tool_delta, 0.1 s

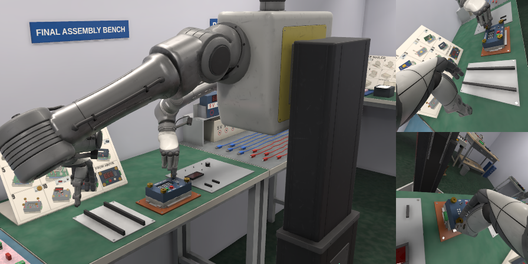R -89 545 1334, 0 100 0, 11 0 -99, 6, tips 16 35 134, 17 66 135, 7 47 71, -11 45 63. L -330 504 1073, 0 100 0, -3 0 -100, 84, tips 11 -1 133, 26 -101 135, 7 -101 135, -11 -43 71. Base. Camera 1418, 0 28 96, 100 0 0

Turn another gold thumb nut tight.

R499501499500500462501t500500500i500500500m500500501r500500501 L500500500500500500501t500500500i500500500m500500500r500500500 B500500500
